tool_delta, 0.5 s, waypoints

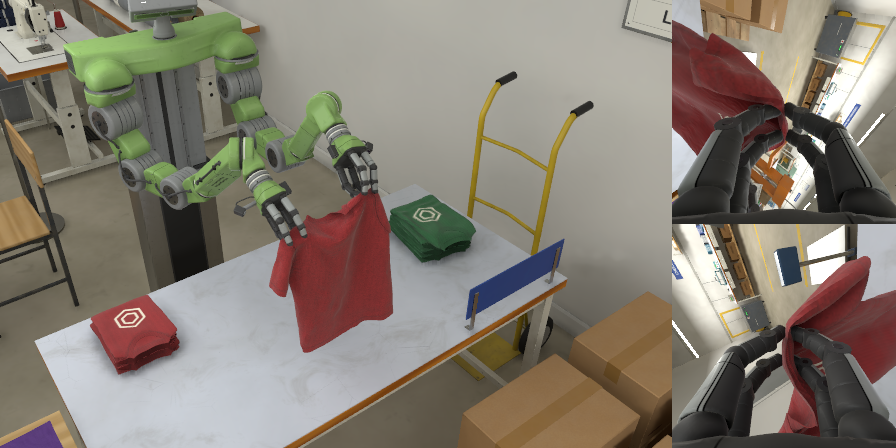R -99 885 1230, 53 49 -69, -11 84 53, 0, tips 20 -4 148, 18 11 148, -18 7 148, -18 -7 148. L 70 831 1346, 41 51 -75, 48 -83 -30, 0, tips 19 5 147, 18 -10 146, -18 -8 146, -18 8 148. Base. Camera 1322, 0 57 82, 100 1 0

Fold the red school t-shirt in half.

R491473503501508470500t498534476i500453464m500455464r500545464 L520492520496498501500t500468477i500543469m500543467r500453462 B500500500
